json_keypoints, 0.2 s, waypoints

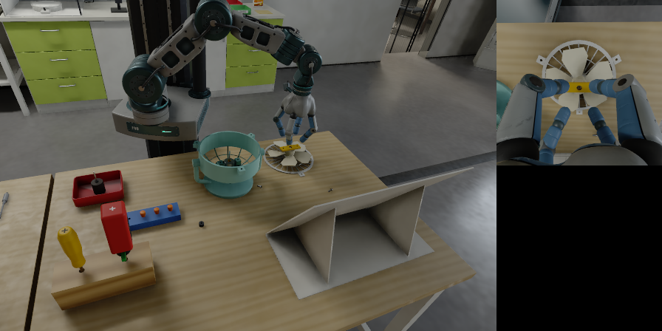R 150 529 100, 0 0 -100, 35 94 0, 51, tips 0 -35 157, 35 0 157, 0 35 157, -35 0 158. Base. Camera 1036 395 654, -78 -1 -62, -7 99 8
{"arm": {"points": [149.9, 528.5, 220.0, 137.4, 495.8, 99.9, 162.1, 562.0, 100.1], "thumb": [0.0, -34.7, 157.2], "index": [34.5, 0.0, 157.5], "middle": [0.0, 35.0, 157.4], "ring": [-34.9, 0.0, 157.8]}, "base": [0.0, 0.0, 0.000]}

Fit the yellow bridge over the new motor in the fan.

{"arm": {"points": [150.1, 528.8, 178.0, 137.8, 495.8, 58.0, 161.7, 562.0, 58.0], "thumb": [0.0, -34.4, 158.0], "index": [34.2, 0.0, 156.7], "middle": [0.0, 34.3, 157.7], "ring": [-35.0, 0.0, 157.7]}, "base": [0.0, 0.2, 0.000]}
